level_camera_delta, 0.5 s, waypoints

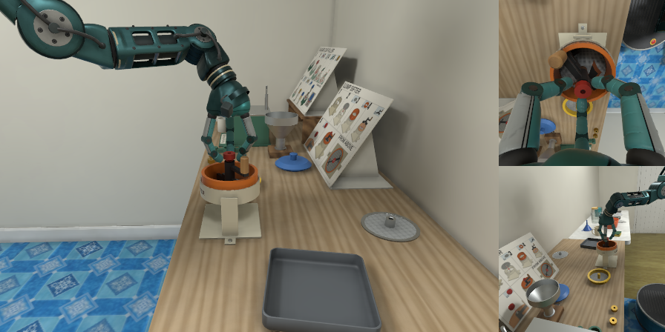R -45 238 689, 0 100 1, -88 0 47, 35, tips 0 -26 152, 23 13 152, -21 12 151. Base. Camera 412, 0 36 93, 100 0 0

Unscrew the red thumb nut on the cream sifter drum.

R500499500499592500480t500512497i486492495m512493496
